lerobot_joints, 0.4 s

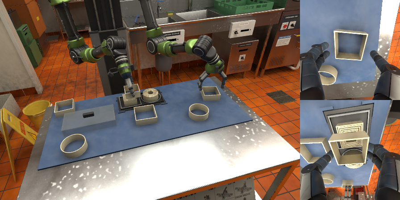R joints -40 3 113 -20 -79 -138, 447 63 96, 1 17 -98, -100 3 0, 72, tips 0 -44 145, 12 45 146, -12 45 146. L joints 24 14 96 -30 -83 -132, 521 478 71, 0 0 -100, 25 97 0, 100, tips 0 59 145, 12 -58 147, -12 -58 147. Torso joints 720. Base. Camera 1277 -9 626, -79 16 -59, 24 97 -6
{"right_j1.pos": -40.0, "right_j2.pos": 3.1, "right_j3.pos": 113.0, "right_j4.pos": -19.6, "right_j5.pos": -79.3, "right_j6.pos": -137.6, "right_grip.pos": 57, "right_thumb_x.pos": 0.0, "right_thumb_y.pos": -44.4, "right_thumb_z.pos": 145.4, "right_index_x.pos": 11.5, "right_index_y.pos": 44.9, "right_index_z.pos": 146.4, "right_middle_x.pos": -11.5, "right_middle_y.pos": 44.8, "right_middle_z.pos": 146.3, "left_j1.pos": 24.1, "left_j2.pos": 13.7, "left_j3.pos": 95.8, "left_j4.pos": -30.2, "left_j5.pos": -82.9, "left_j6.pos": -132.3, "left_grip.pos": 79, "left_thumb_x.pos": 0.0, "left_thumb_y.pos": 59.1, "left_thumb_z.pos": 145.4, "left_index_x.pos": 11.5, "left_index_y.pos": -57.8, "left_index_z.pos": 146.7, "left_middle_x.pos": -11.5, "left_middle_y.pos": -57.7, "left_middle_z.pos": 146.9, "t1.pos": 720.4, "forward.pos": 0.0, "left.pos": 0.0, "turn_left.pos": 0.0}

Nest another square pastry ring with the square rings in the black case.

{"right_j1.pos": -38.1, "right_j2.pos": 1.1, "right_j3.pos": 115.0, "right_j4.pos": -17.5, "right_j5.pos": -78.9, "right_j6.pos": -140.8, "right_grip.pos": 45, "right_thumb_x.pos": 0.0, "right_thumb_y.pos": -38.7, "right_thumb_z.pos": 145.2, "right_index_x.pos": 11.5, "right_index_y.pos": 40.1, "right_index_z.pos": 146.3, "right_middle_x.pos": -11.5, "right_middle_y.pos": 39.1, "right_middle_z.pos": 146.2, "left_j1.pos": 24.1, "left_j2.pos": 13.7, "left_j3.pos": 95.9, "left_j4.pos": -30.2, "left_j5.pos": -82.9, "left_j6.pos": -132.2, "left_grip.pos": 80, "left_thumb_x.pos": 0.0, "left_thumb_y.pos": 59.5, "left_thumb_z.pos": 145.3, "left_index_x.pos": 11.5, "left_index_y.pos": -58.2, "left_index_z.pos": 146.6, "left_middle_x.pos": -11.5, "left_middle_y.pos": -58.0, "left_middle_z.pos": 146.9, "t1.pos": 720.4, "forward.pos": 0.1, "left.pos": 0.0, "turn_left.pos": 0.0}
